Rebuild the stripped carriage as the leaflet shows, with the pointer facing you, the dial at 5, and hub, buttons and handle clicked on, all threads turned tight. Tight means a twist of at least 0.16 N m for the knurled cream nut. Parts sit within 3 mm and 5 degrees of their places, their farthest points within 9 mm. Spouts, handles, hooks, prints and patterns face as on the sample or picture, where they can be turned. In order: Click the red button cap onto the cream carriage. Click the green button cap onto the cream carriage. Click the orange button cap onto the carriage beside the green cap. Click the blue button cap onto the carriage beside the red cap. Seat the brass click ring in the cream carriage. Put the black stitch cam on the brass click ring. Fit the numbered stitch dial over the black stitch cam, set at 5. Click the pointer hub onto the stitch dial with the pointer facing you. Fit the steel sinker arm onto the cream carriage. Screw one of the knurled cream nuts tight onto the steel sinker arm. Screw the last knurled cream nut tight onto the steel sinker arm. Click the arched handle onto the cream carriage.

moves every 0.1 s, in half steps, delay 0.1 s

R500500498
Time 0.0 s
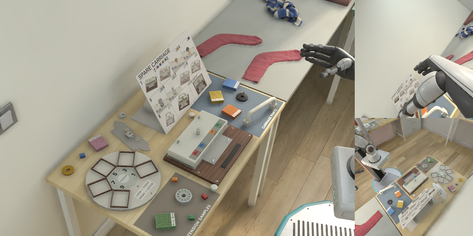C544 R638776619403494477477491597136t521485675i530648677m506649678r482650673l460647646e691698554

Ri499500500m500498500
Ri497500500m500473498r500485502l500497502
R498498498i494500500m501437479r501441491l502469509
Ri493500499m502423446r502417458l509424494
Rm503446440r503431425l510415454
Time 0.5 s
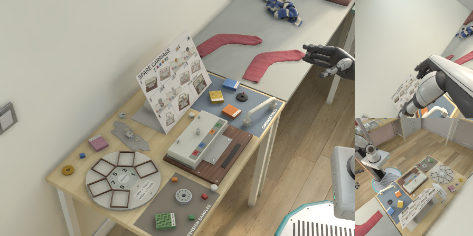C544 R638776619403494476477491597118t521485675i525648677m506599665r483606670l462625654e691698554

Rm502478458r502470435l506447436
Rm501496484r501495467l501487452
Rm500499491r501500492l500501479
Ri500501500m500500493r501500497l501501493
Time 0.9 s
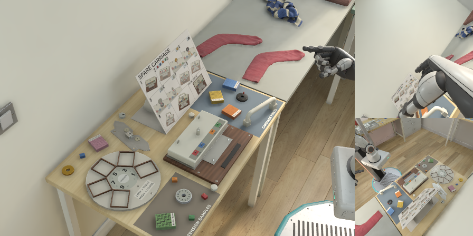C544 R638776619403494477477491597097t521484675i522643678m509562610r486557596l469555589e691698554

R491500495498496500500t500506501i500496500m500500495l501501496
R478502487494488499500t500511501i500490500r500500499
R462504477490480497500t500513501i500488500
R451504469485474496500t500513500i500489500
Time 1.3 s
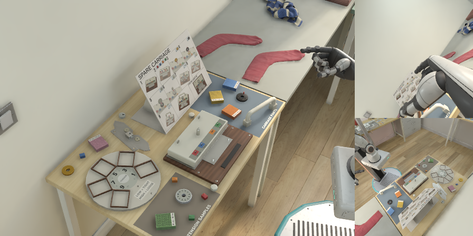C544 R635776617405493471471494596084t522493676i522635678m509562605r486557594l470556585e690698554

R446506463483470494500t500512500i500488500
R446508459483470494500t500512500i500488500
R447510457483470492500t500513500i500489500
R449510455482468490500t499512500i499488494
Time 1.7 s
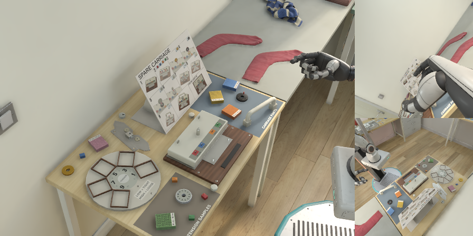C544 R624777608413491452451507587061t522509677i522620678m509562605r486557594l470556585e686698555

R453508454482468488500t500510499i499488488
R455510454482470486500t500509494i501488481
R457512454484470486500t501510486i503490485
R459512453484472486500t501508483i502490491
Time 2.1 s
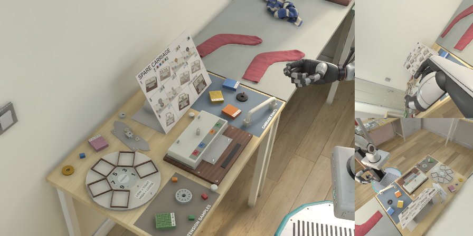C544 R615780597426490433433524571037t522523673i522602661m509562605r486557594l470556585e682698556

R461512451483472482500t500503491i502490497
R465512451485472482500t501506491i501494499
R467514450487470480500t501510495i500496500
R469516450487472480500t502511495
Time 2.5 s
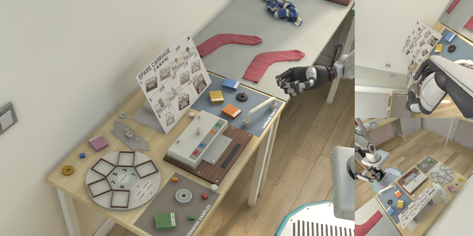C544 R607783584443489418423542548021t523534656i525592656m509562605r486557594l470556585e676698557

R473516449489474479500t501508499i500499500
R474516449489474477500t500499499i501496499m500500499r500500499l501500499
R477514451490474475500t500503497i502490496m500500496r500500496l501500496
R477516451492474475500t501501500i499500500m500500501r499500500l500499500
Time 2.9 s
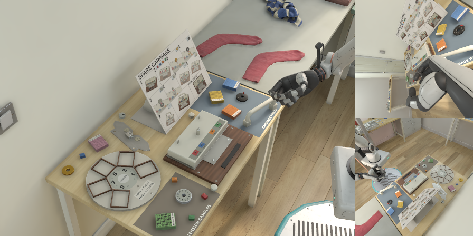C544 R602786574457489410423557530015t524540654i525590656m509562604r486557593l470556585e672699556

R481518452494474475500t501505499i500498499m500501500r500500499l500500499
R483518452496474472500t500500502i499505502m500500503r500500502l500500502
R485518454498476472500t500500501
R487518453498476472500
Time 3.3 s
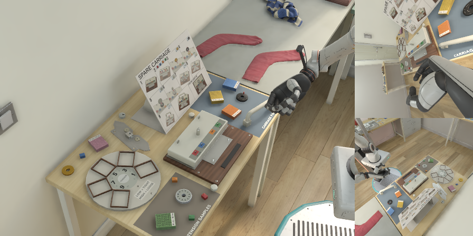C544 R599791562475492403434574511012t525543654i525590656m509562605r486557593l470556584e665699555

R487520455500476470500
R490520457502478469500
R492520459506478471500
R492520461508478471500
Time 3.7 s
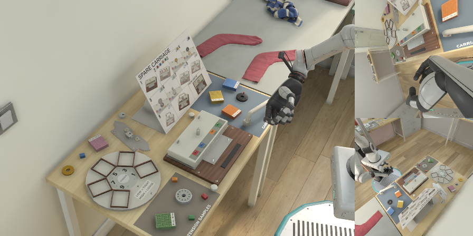C544 R597796553491496400452588501012t525542655i525591656m509561606r486557593l470556585e660699552

R493520463508480471500
R495520466510480470500
R495520468514480472500
R493520469516482473500
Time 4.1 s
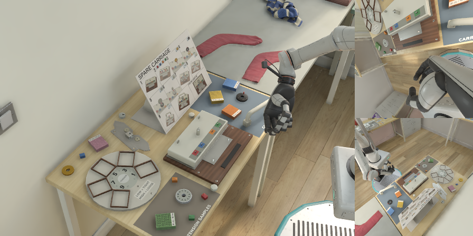C544 R597801546506504400473596502012t525542655i525591656m509561606r486557593l470556585e655699549

R494520471518482473500
R494520475518482473500
R493520477521484475500
R493520479525484476500
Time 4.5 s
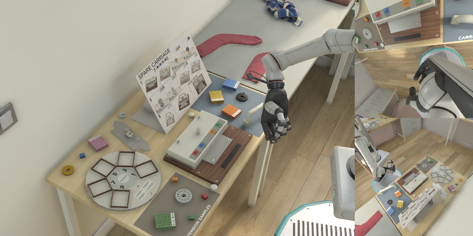C544 R596806541520513403490599512012t525542655i525591656m509561606r486557593l470556585e651699546

R489516481527486478500
R487514482528486482500
R486514484528486484500
R484514486530488486500
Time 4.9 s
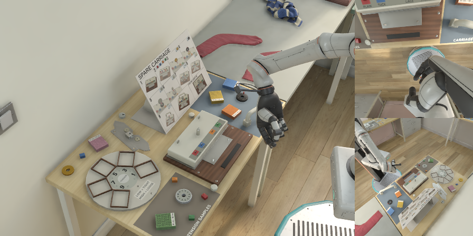C544 R594810538533528410504595531012t525542655i525591656m509561606r486557593l470556585e647699541

R478512487533488487500
R476508487533488489500
R472508488535490493500
R468506486536490497500
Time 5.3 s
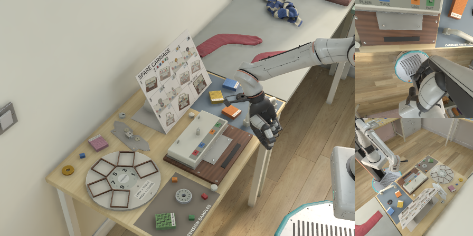C544 R590814536544545423509584554012t525542655i525591656m509561606r486557593l470556585e643699536

R463500485536490499500
R462498485535490501500
R457496482533492505500
R453494481534492509500
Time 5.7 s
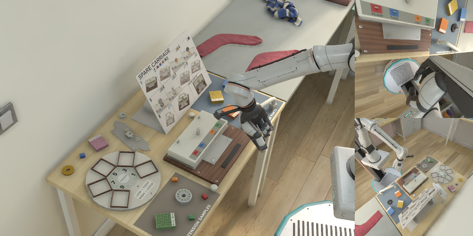C544 R580815534550566444503563578012t525542655i525591656m509562606r486557593l470556585e640699527

R448488477534492513500
R445484472533492516500
R445482468531492518500
R444478464529492520500
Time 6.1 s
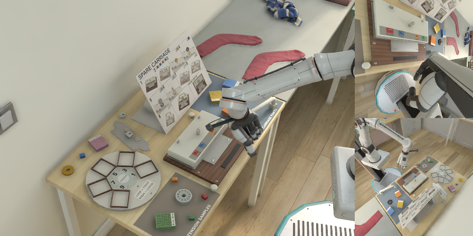C544 R568813530545581464493544590012t525542655i525591656m509561606r486557593l470556585e639700522

R441474458527492522500
R441470452524492525500
R442468448522494527500
R446466445520494527500
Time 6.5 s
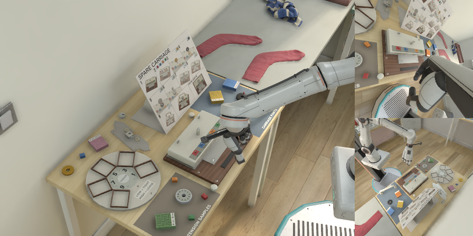C544 R552808520530595486481520596012t525542655i525591656m509561606r486557593l470556585e639700513

R450466445516492528500
R453464442512492529500
R458464443510494527500
R466466448509494523500
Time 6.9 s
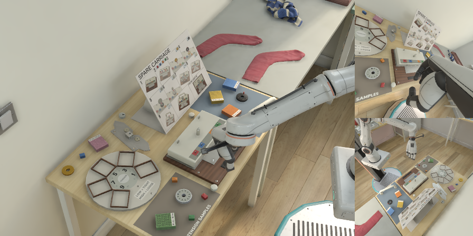C544 R540800508510599499474504596012t525542655i525591656m509561606r486557593l470556585e640700507

R479478465504496516500
R492490487
hold
hold
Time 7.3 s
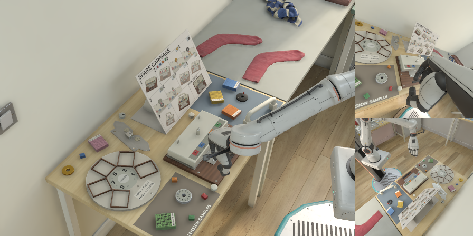C544 R537798504504600501472500596012t525542655i525591656m509561606r486557593l470556585e641700505

hold
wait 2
R505496503
R505496505
hold
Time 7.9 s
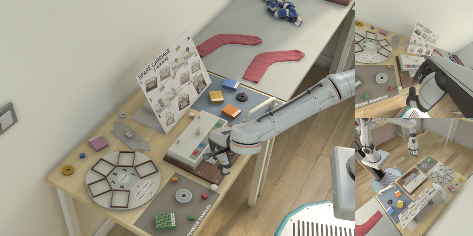C544 R537797504504600501472500596012t525542655i525591656m509561606r486557593l470556585e641700506

hold
R502498500
R496492488503498506500
R491486479503496510500
R494488485
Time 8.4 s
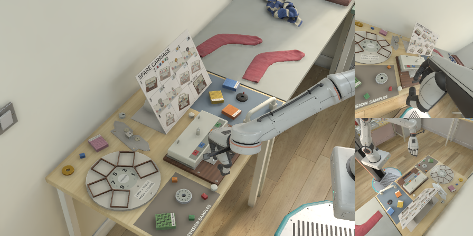C544 R536797503502600502471499596012t525542655i525591656m509562606r486557593l470556585e641700505

R500494498500500502500
hold
R502498502
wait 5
R502502502
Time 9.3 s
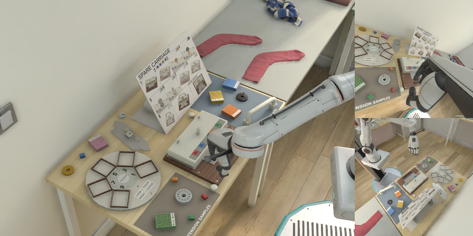C544 R535796501500600503470497595012t525542655i525591656m509561606r486557593l470556585e642700505

R502512502e500514500
R502526502e500530500
R502538502e500540500
R502546502e498542498
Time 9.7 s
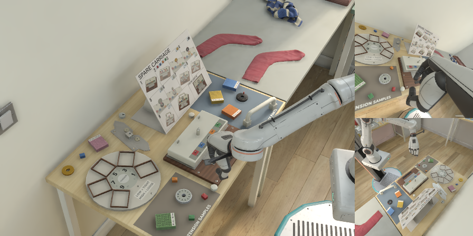C544 R535801501500600503470497595012t525542655i525591656m509561606r486557593l470556585e642705505

R502548502e498542498
R502542502e500540500
R502538502e500540500
R502536502e500540500
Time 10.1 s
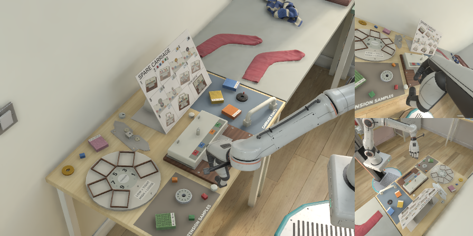C544 R535810501500600503470497595012t525542655i525591656m509561606r486557593l470556585e641712504

R502538502e500540500
R502538502e500540500
R502538502e500540500
R502536502e500540500
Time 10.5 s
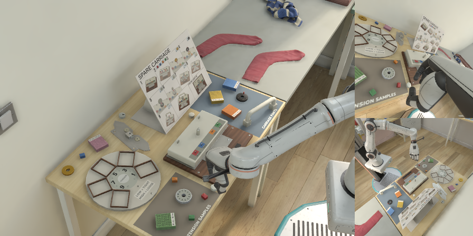C544 R535819501500600503470497595012t525542655i525591656m509562606r486557593l470556585e641720504

R502536502e500540500
R502528502e502538502
R502516502e504530501
hold
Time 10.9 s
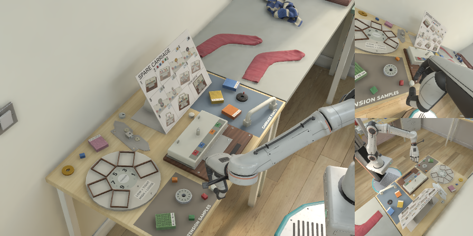C544 R535827501500600503470497595012t525542655i525591656m509562606r486557593l470556585e642731505

hold
hold
hold
hold
hold
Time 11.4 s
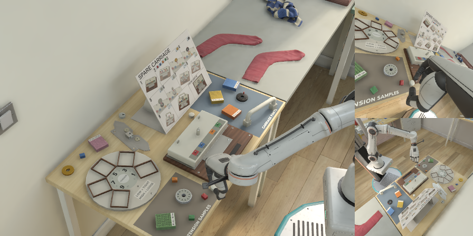C544 R535827501500600503470497595012t525542655i525591656m509561606r486557593l470556585e642731505

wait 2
R489502506500488500500t500497500i500503500
R473506510500476500500
R469512512500470500500
R473520512498468502500
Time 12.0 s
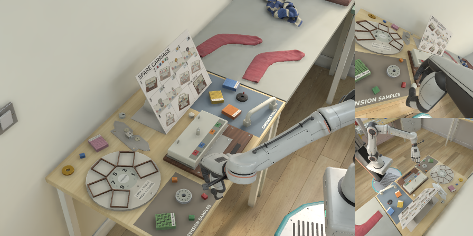C544 R531828502500600503459497591016t524540655i525593656m509561606r486557593l470556585e641731505

R481532509498464502500
R493538505500466502500
R500540502501472504500
R502538502499478504500
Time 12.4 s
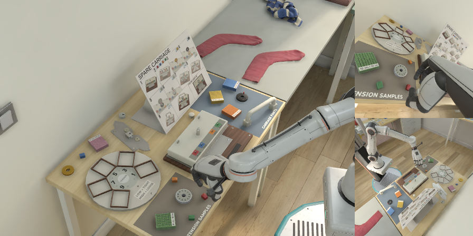C544 R527836503499600503436497577017t524540655i525594656m509562606r486557593l470556585e643730508

R502530502498488502500
R502520502
R502510502
hold
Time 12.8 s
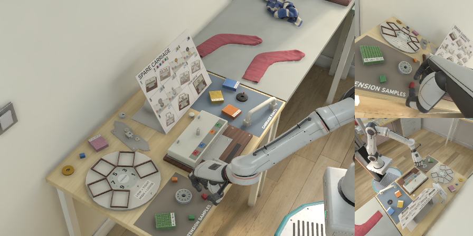C544 R527842503499600502432498573017t524540655i525594656m509562606r486557593l470556585e642730508

hold
hold
R502502502
R502508502
R502510502
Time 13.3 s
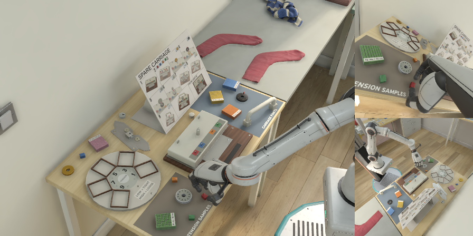C544 R527843503498600502432497574017t524540655i525594656m509561606r486557593l470556585e642730508

R502510502
R502508502
R502510502
R502510500
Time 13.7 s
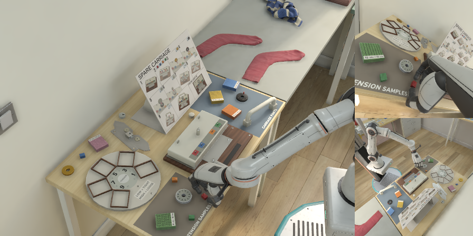C544 R527845503498600502432497574017t524540655i525594656m509561606r486557593l470556585e641731507

R502510502
R502498502i499500500
hold
hold
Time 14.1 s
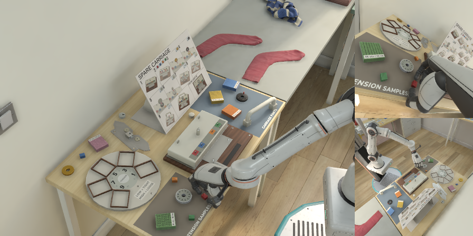C544 R527845503498600502432497574017t524539654i524594656m509561606r486557593l470556585e641731507

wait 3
R502500502
R502504502
hold
hold
R502502502t499501501i500500501
Rt500503501i500498501
R503502504t500508500i501492500
Rt500511500i501488500
